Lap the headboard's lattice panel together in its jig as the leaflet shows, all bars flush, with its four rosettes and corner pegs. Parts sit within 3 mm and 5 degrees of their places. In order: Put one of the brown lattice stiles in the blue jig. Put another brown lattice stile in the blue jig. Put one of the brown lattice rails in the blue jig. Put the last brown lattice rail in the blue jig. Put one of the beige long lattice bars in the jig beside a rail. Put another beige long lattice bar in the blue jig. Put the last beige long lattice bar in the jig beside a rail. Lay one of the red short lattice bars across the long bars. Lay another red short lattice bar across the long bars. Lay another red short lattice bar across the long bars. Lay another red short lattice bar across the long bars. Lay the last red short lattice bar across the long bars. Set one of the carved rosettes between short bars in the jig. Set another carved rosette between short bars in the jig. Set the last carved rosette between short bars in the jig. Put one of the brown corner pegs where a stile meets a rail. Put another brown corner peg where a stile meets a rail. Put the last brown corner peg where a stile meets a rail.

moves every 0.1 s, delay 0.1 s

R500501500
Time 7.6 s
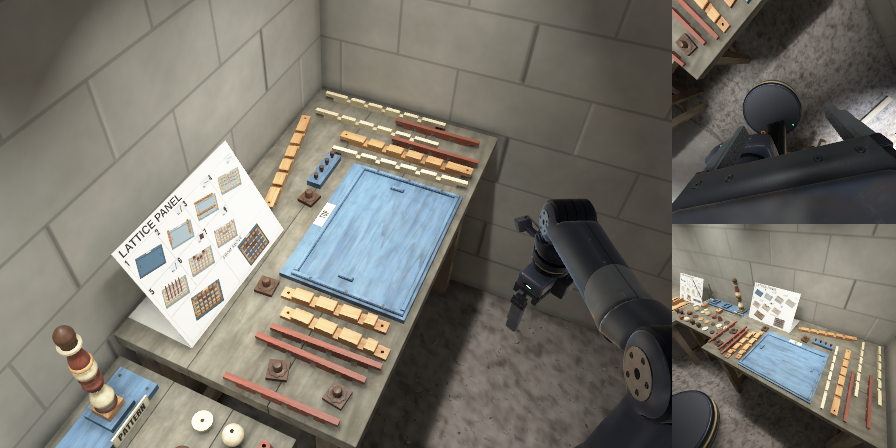C548 R593731408500600500576500565110e595646328

B501499500
B502495501
B505490503
B507485505
B510481506
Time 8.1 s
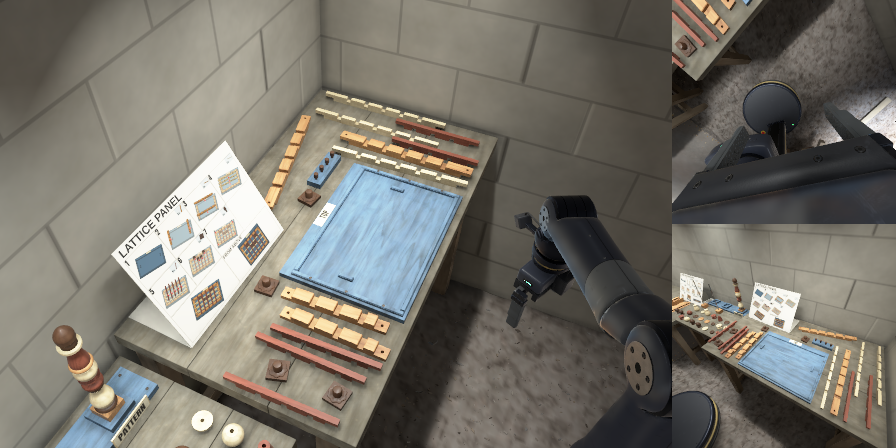C548 R594731411500600500576500565110e596646330

B512476507
B514472508
B517468510
B519464511
B520460512
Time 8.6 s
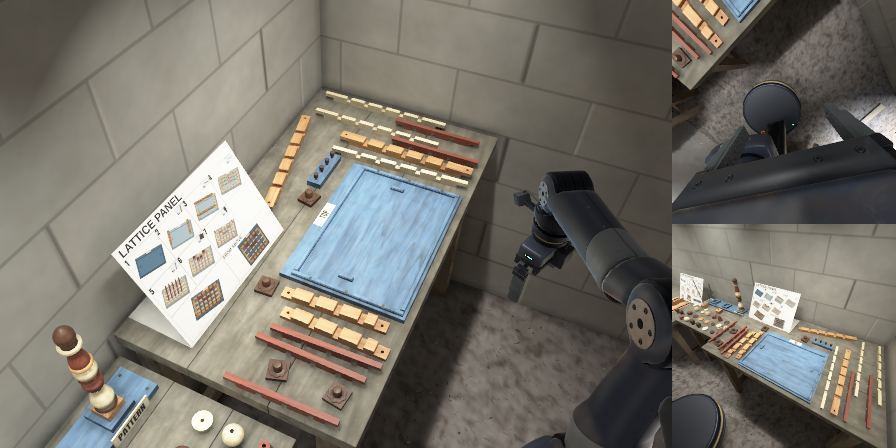C548 R597731426500600500574500567110e601646344

B523456513
B525453514
B526450515
B527447517
B529445517
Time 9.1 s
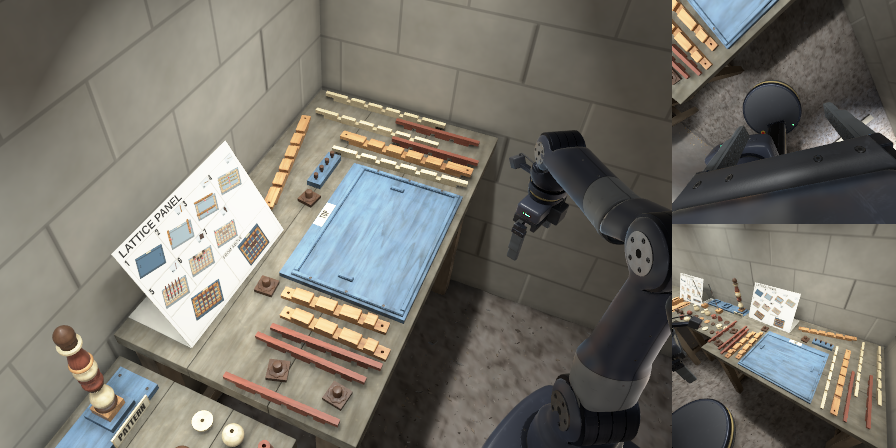C548 R601731452500600500570500571110e609646370

B530443517
B531440518
B532438519
B533437519
B534436520
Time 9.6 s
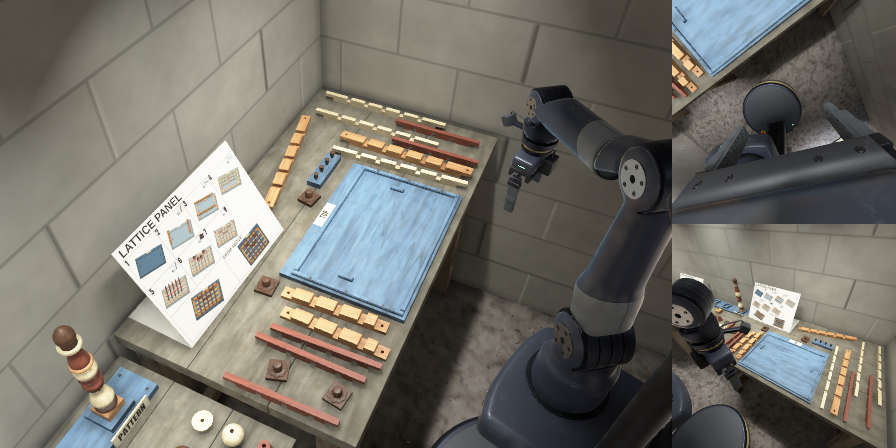C548 R605731490499600500564500576110e620646411

B534435520
B534435520
B535434520
B534435519
B533436519
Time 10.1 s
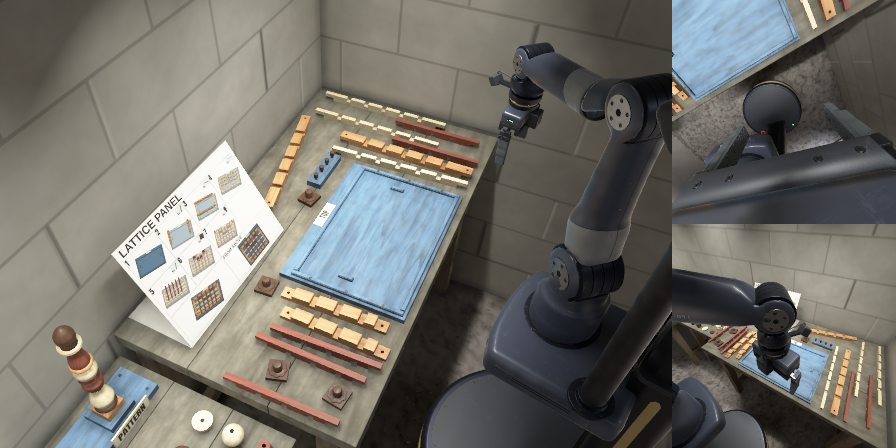C548 R605731528499600500558500581110e627646451

B532438519
B532439519
B531441518
B530443517
B529445517
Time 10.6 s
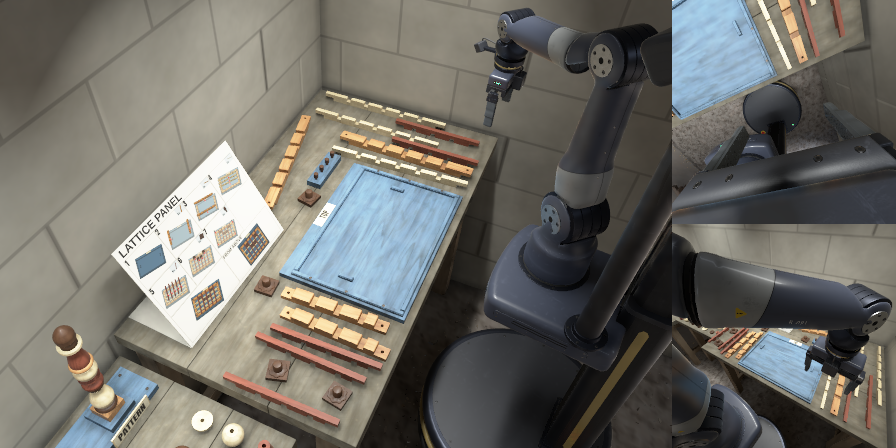C548 R604731562499600500553500585110e630646487

B528446517
B526450515
B524453514
B523457513
B520461512
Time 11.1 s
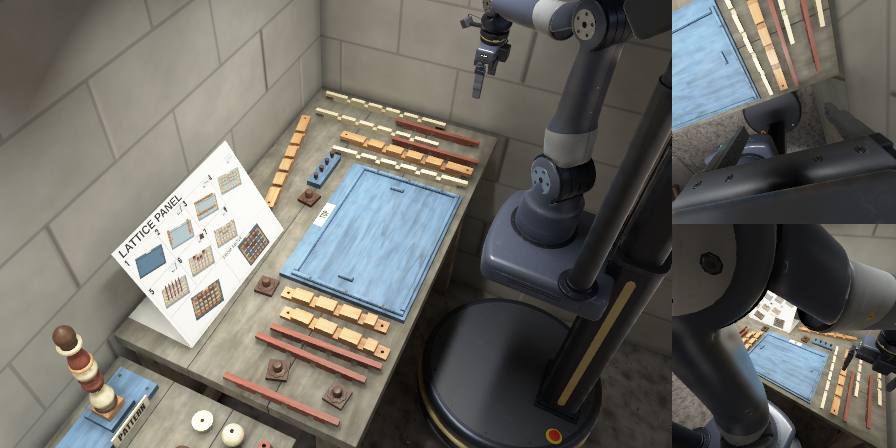C548 R600731590499600500548500588110e631646516

B518464511
B516469509
B514473508
B512477507
B509481506
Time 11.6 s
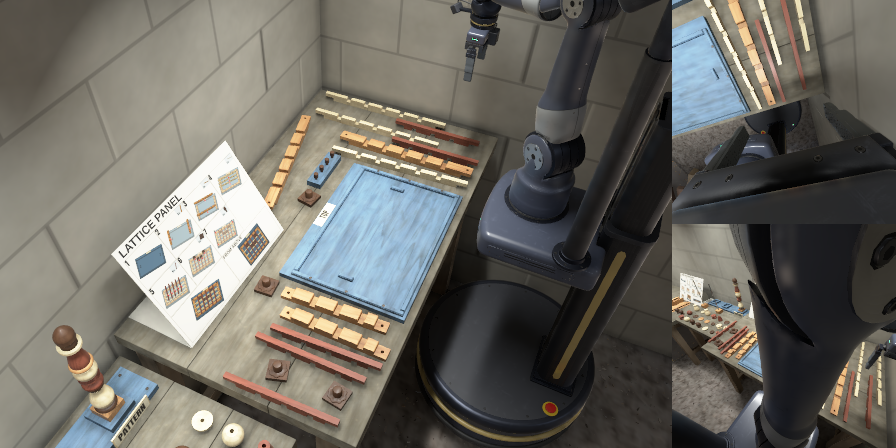C548 R597731607499600500544500590110e631646535

B507486504
B505491503
hold
hold
hold
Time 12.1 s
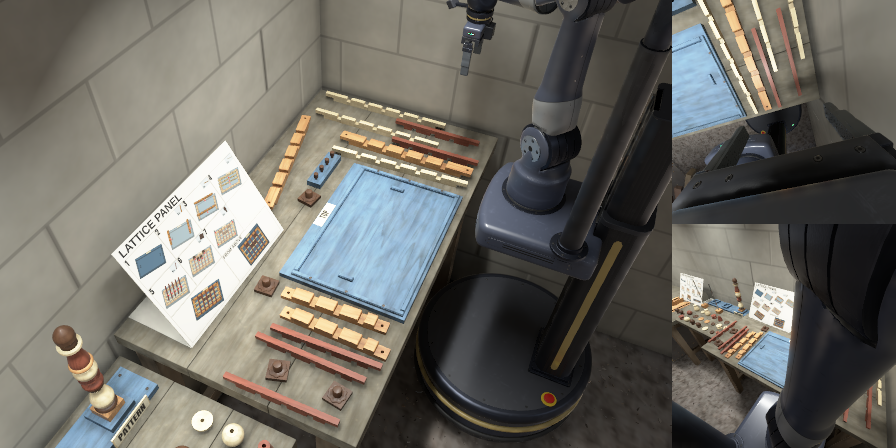C548 R596731612499600500544500590110e631646539

hold
hold
R498502497
R495505491
R486511476
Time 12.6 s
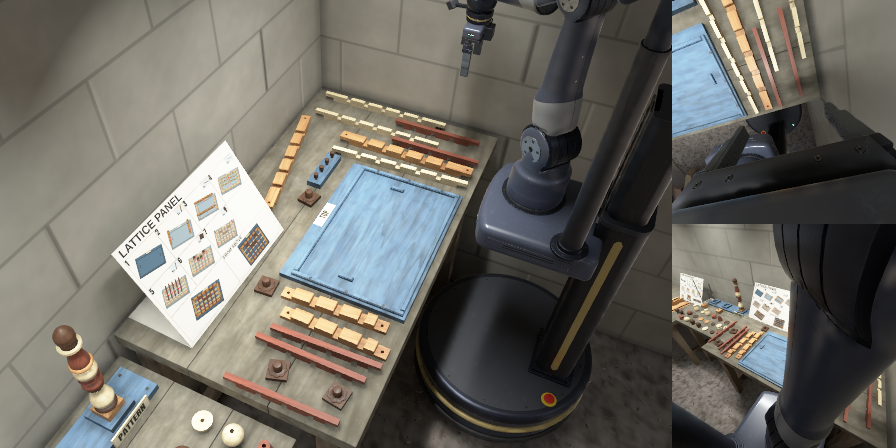C548 R595732610499600500544500590110e631646538

R477516461
R471520451
R469522447500500500460
R468522447500500500460
R467522446499500501460
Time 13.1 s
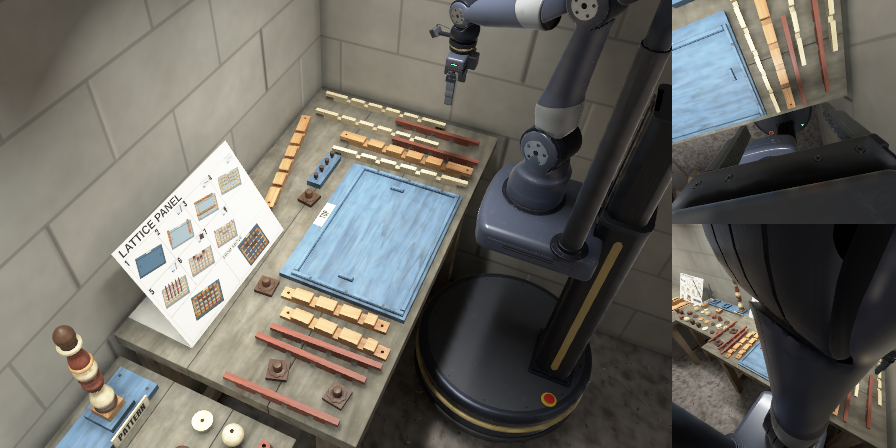C548 R582741587500600501544499590100e634646532

R468522447499500501460
R469522448499500501460
R468522448499500501467
R467523447
R468523447
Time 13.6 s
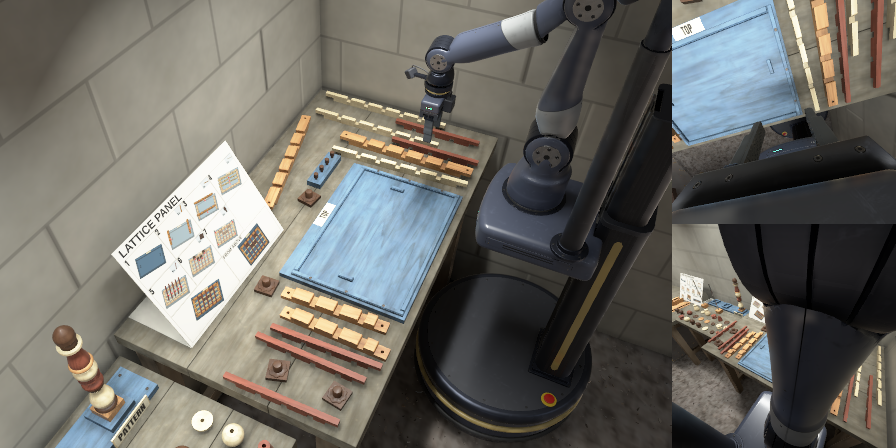C548 R563754555500600500544500590051e628646534

R467522447
R467522448
R468522448
R468522447
R467522447
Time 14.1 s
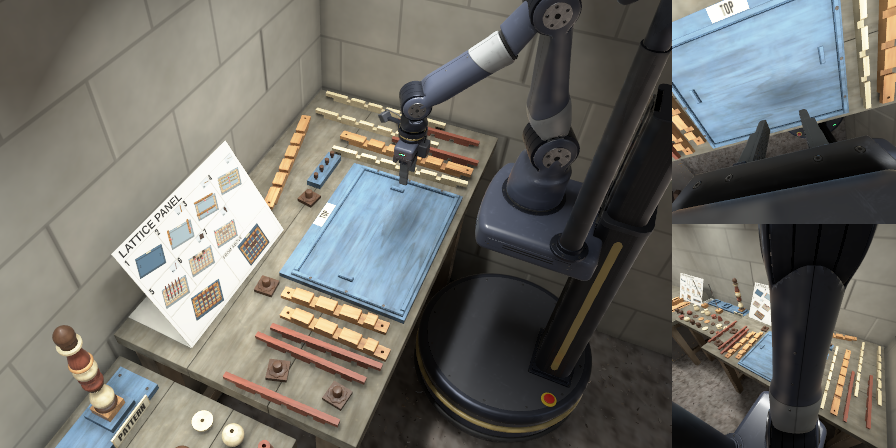C548 R547764528500600500544500590045e611649532

R467522447
R467522447
R467523446
R467523447
R467522448499501501500
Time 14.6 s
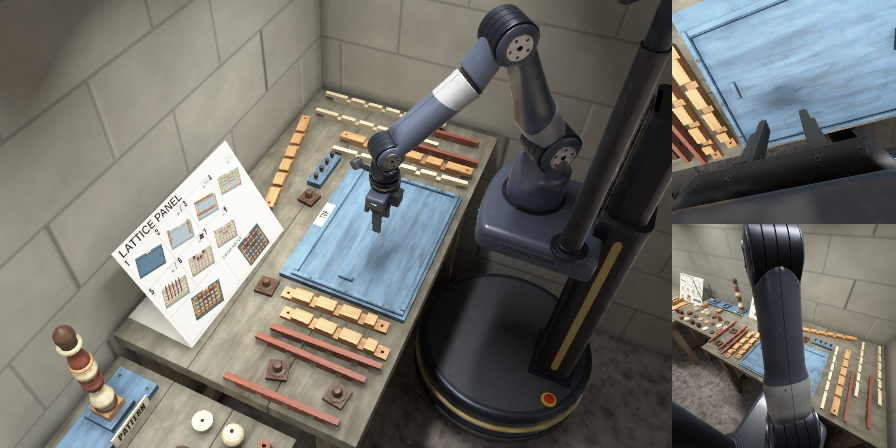C548 R528777496500600500544500590045e586661516

R467522447
R467522447
R467522447
R467522447
R468523448
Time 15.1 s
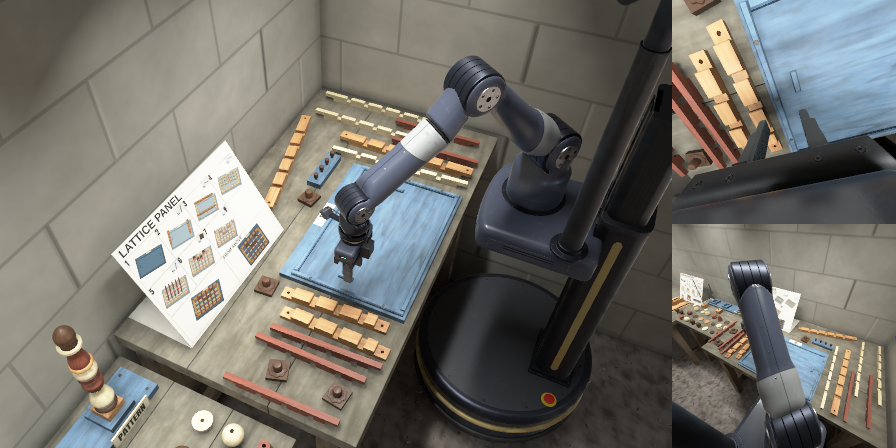C548 R512787469500600500544500590045e573676502

R470525451
R473527457
R482525471
R491518487
R497509496
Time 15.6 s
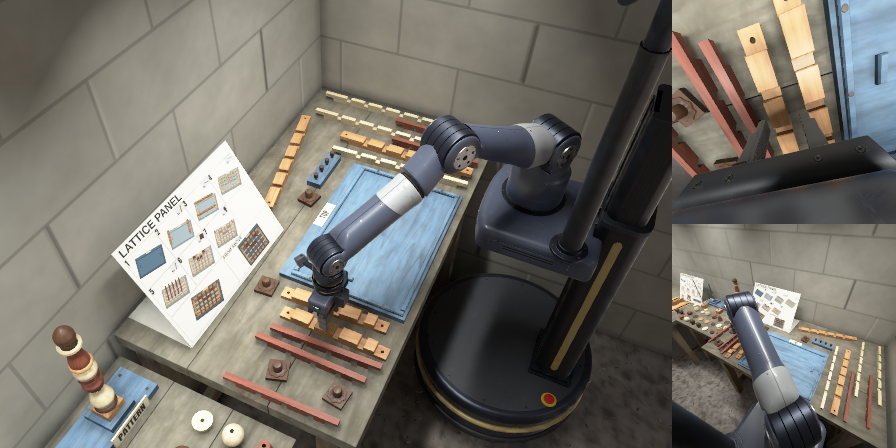C548 R499800447500600500544500590045e563701488

hold
R500501501
hold
R501501500
R503506497
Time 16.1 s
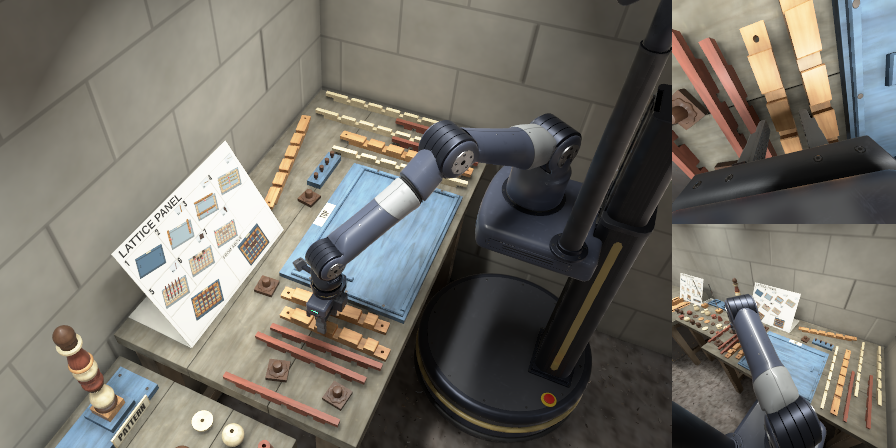C548 R498802447499600499544501590045e562704487

R505512495
R504513497
R502509500
R501506501
R501504500
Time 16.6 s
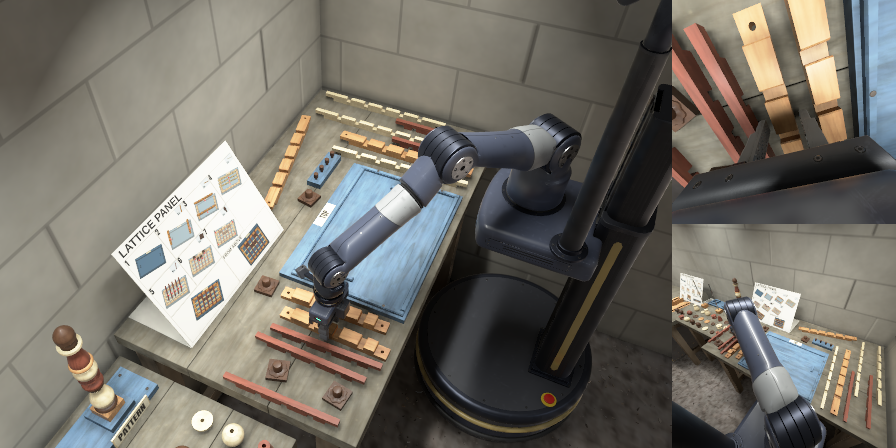C548 R500807445499600499544501590045e562706486

hold
hold
R500500501500500500460
R500500501500500500460
R501500501500500500460
R501500501500500500464
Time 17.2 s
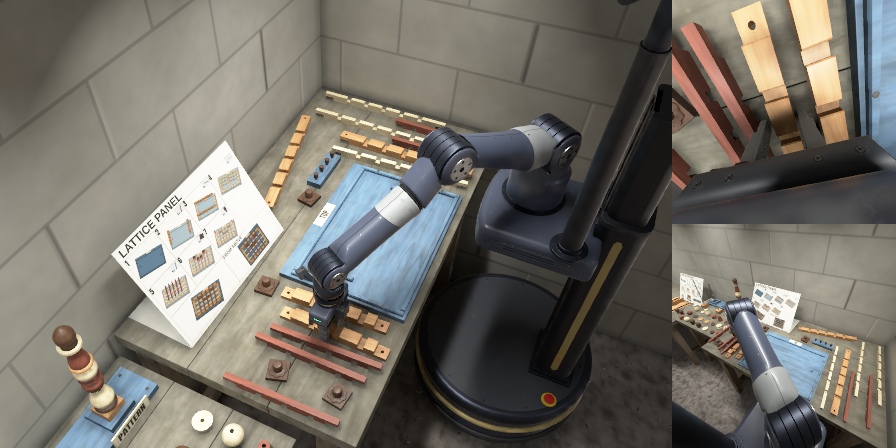C548 R499807445499600499544501590036e561707486

hold
hold
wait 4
R502500501
hold
hold
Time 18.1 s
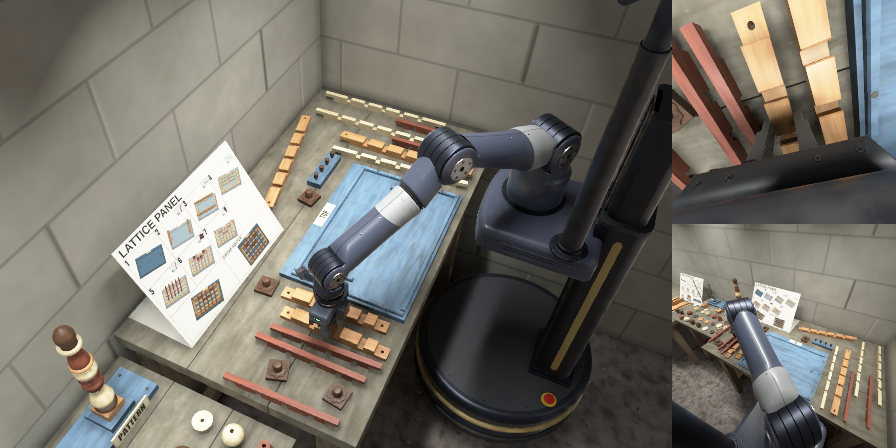C548 R500807445499600499544501590029e561707486

hold
R501493501
R502484504
R505477514
R508475524
R511483534
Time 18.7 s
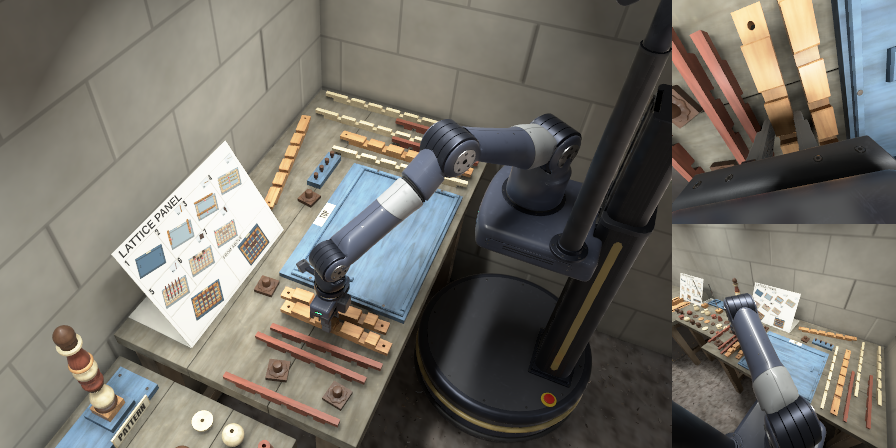C548 R501801448499600499544501590029e563701488

R513494540
R514500544
R514500543500499500500
R512501536
R510503528
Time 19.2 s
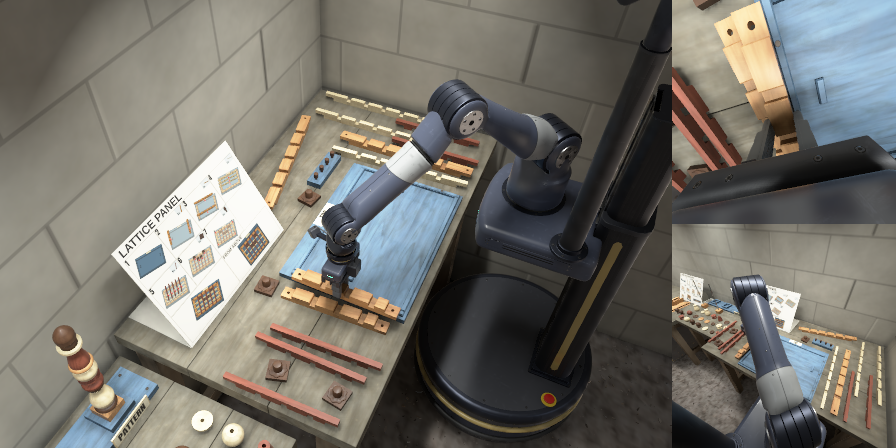C548 R507797469499600499544501590029e566686499

R506506516
R503507507
hold
hold
R500500501
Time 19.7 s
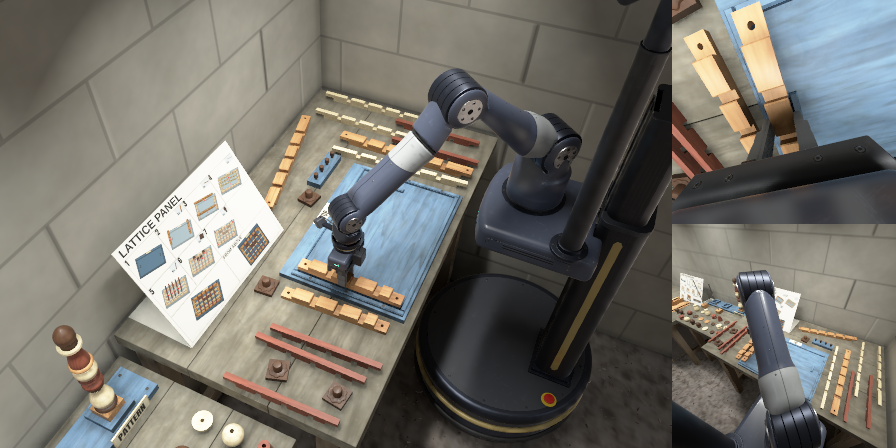C548 R509800477499600499544501590029e566684503

hold
hold
R501500500
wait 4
R501502501
R501504501
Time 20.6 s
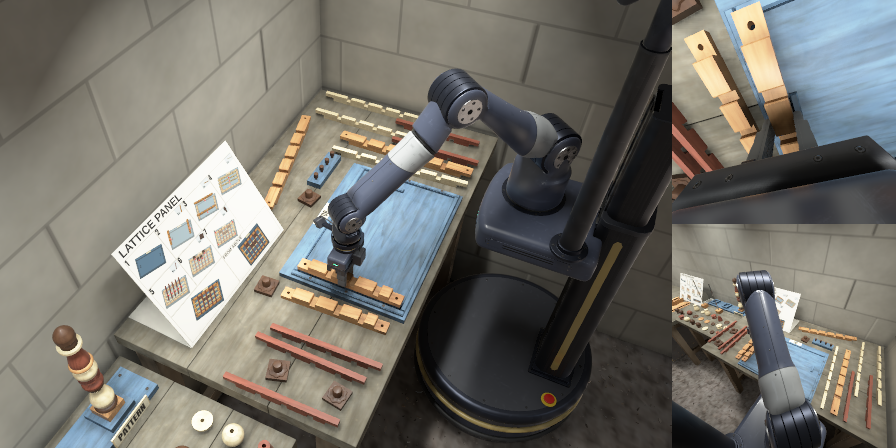C548 R509800477499600499544501590029e566684503

R501505501
R501505501
R501505500
R501505500
R501505500
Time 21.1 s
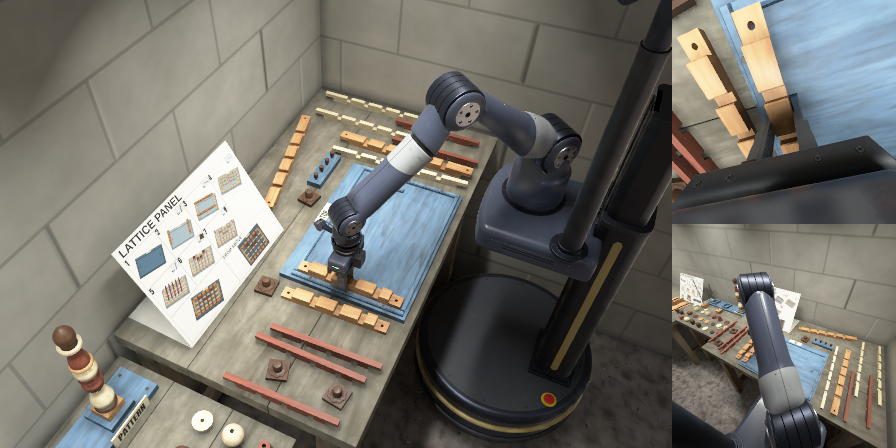C548 R509802477499600499544501590029e565685502

R501505501
hold
hold
R501502501500500500511
hold
hold
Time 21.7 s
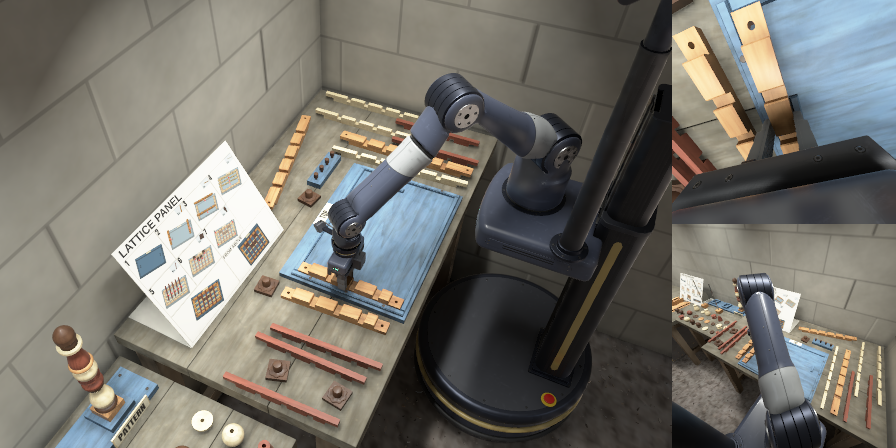C548 R509804477499600499544501590033e564686502

hold
R501496500
R501489500
R499481498
R496474493
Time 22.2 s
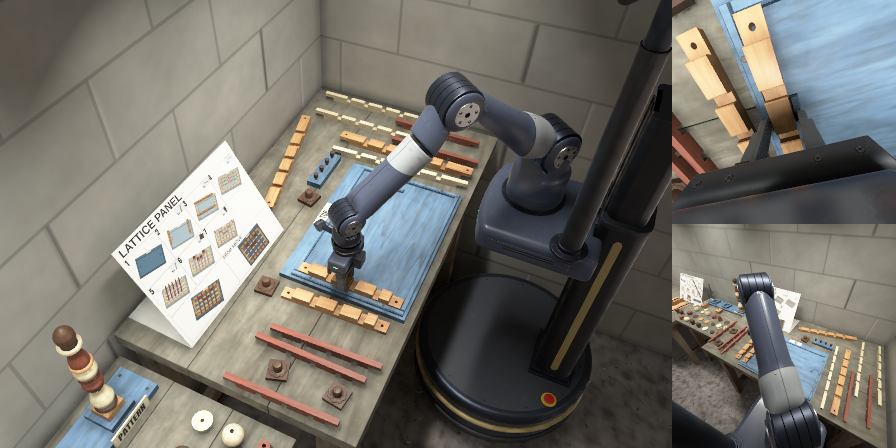C548 R509801477499600499544501590040e565685502

R491477484500499500500
R486489475500498500500
R484504471500498500503
R485516472500498500500
R489521480500498500500
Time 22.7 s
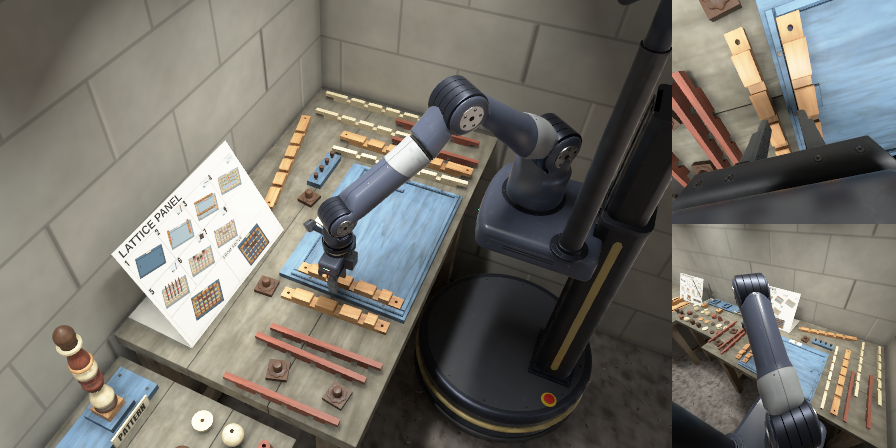C548 R503794467499600499542501591043e565687499

R494519490
R499513497
R501506500
hold
hold
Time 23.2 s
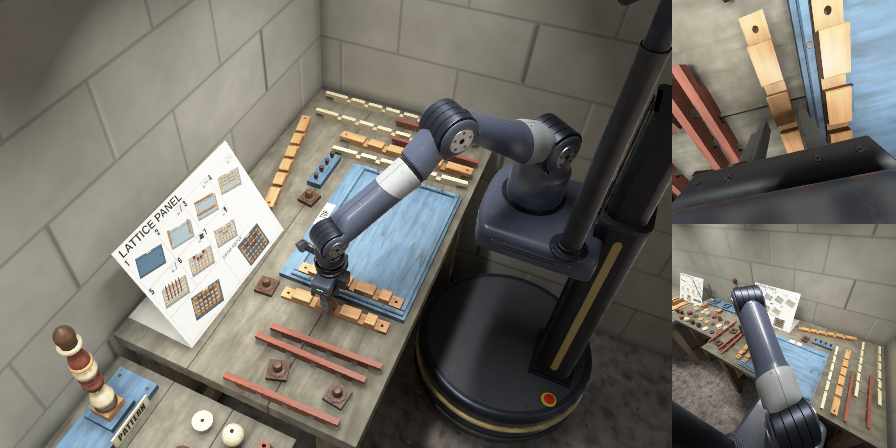C548 R500802461500600500540500592043e562696494

hold
R501507501
R501514501
R501514501
R500509500
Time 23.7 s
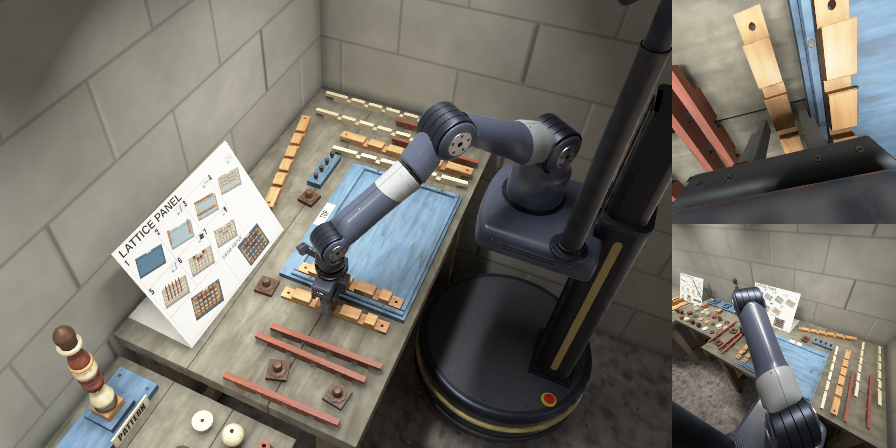C548 R500805462500600500540501592043e561697494

R501506500
R501504500
hold
hold
R501500501500500500460
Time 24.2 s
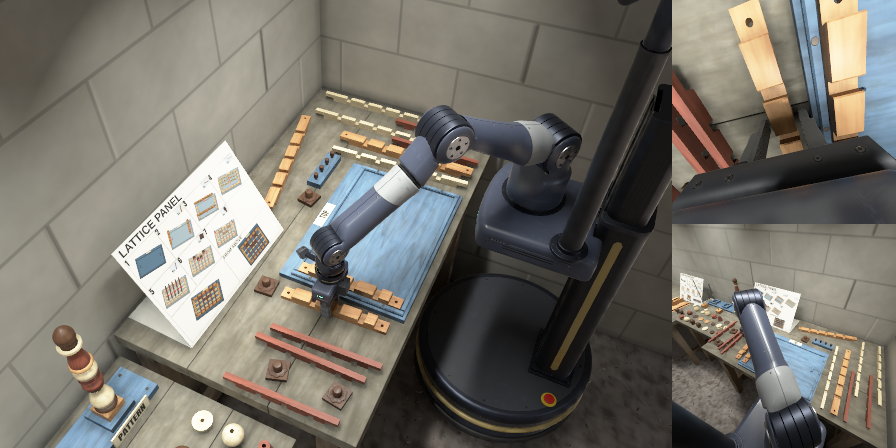C548 R500808461500600500540501592043e560699494

R501500501500500500460
R501500501500500500462
hold
hold
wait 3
R501491501
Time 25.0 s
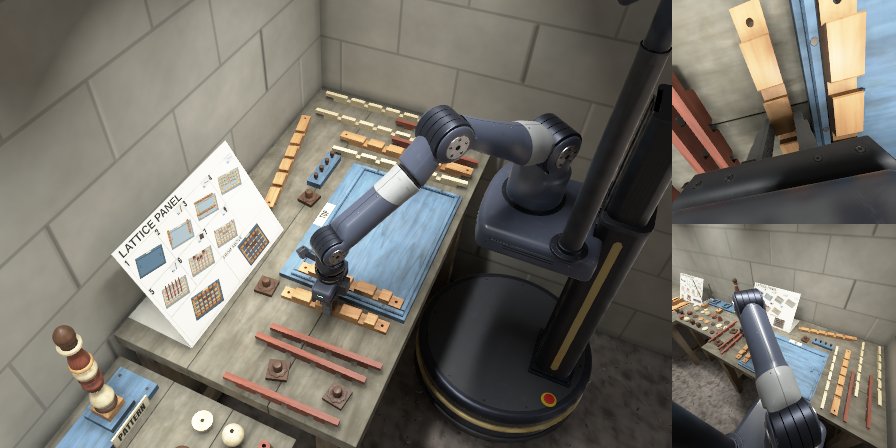C548 R500808462500600500540500592029e560699494

R503480504
R507469514
R513464525
R518471535
R523483542
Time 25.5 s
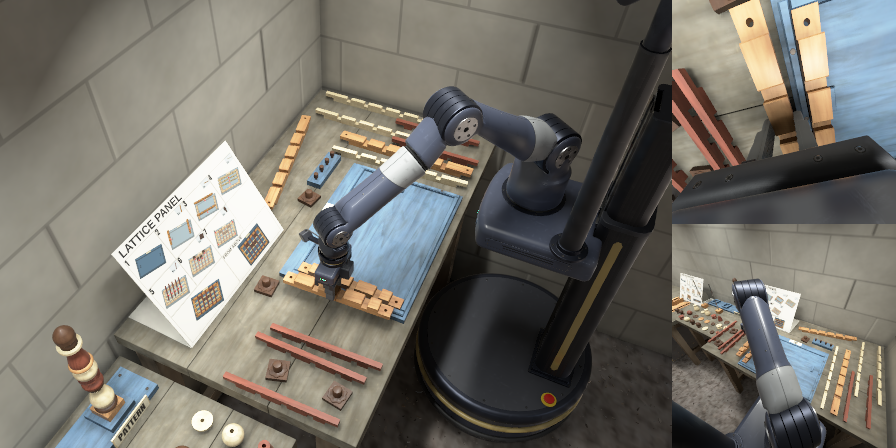C548 R504794469499600499540501592029e566684501

R524493546
R524498547500501500500
R525501547
R525500547
R524500546501501499500
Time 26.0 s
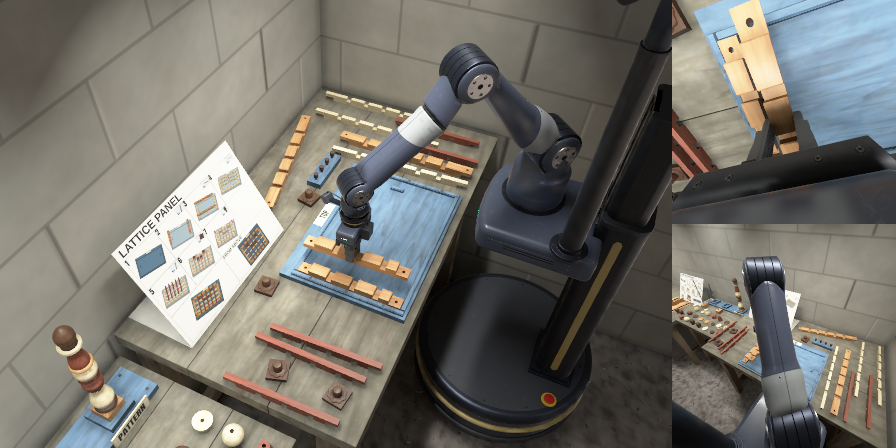C548 R515791492499600499541501591029e572673512

R524500546
R525500547
R525500547
R524501546
R524501546500501500500
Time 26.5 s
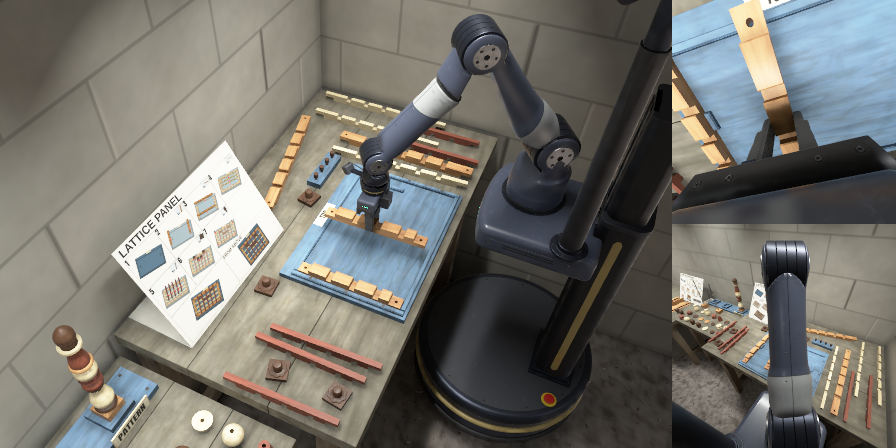C548 R529791520500600500542501591029e579664528

R524500547
R525500547
R525500546
R524500546
R523500546
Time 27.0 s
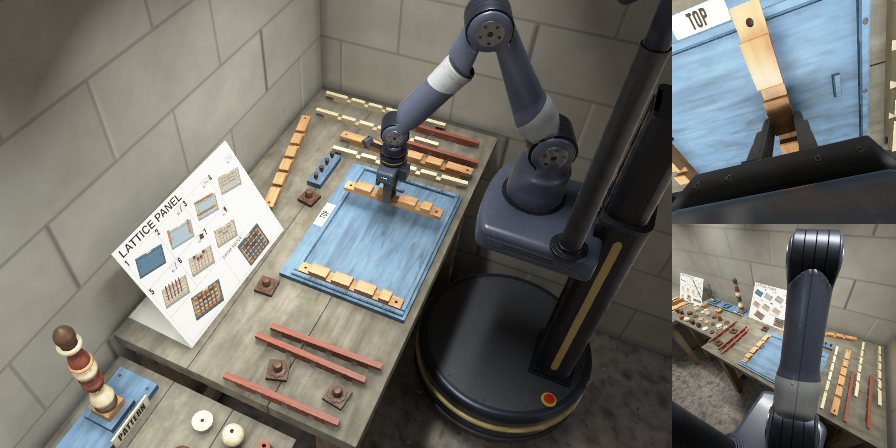C548 R542791546499600499543501590029e586660541

R522502545501501500500
R520511539
R515519529
R509521517
R504517507500500500500
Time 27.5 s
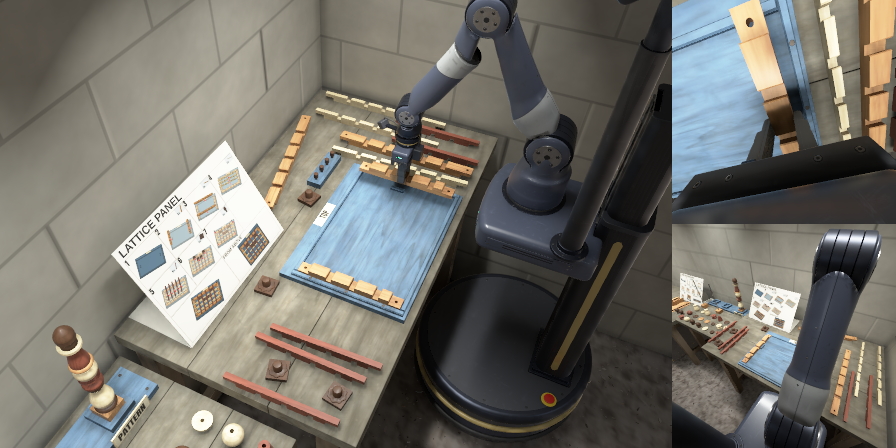C548 R552795565499600500543500590029e586662552

R501510502
hold
hold
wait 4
R501501499
hold
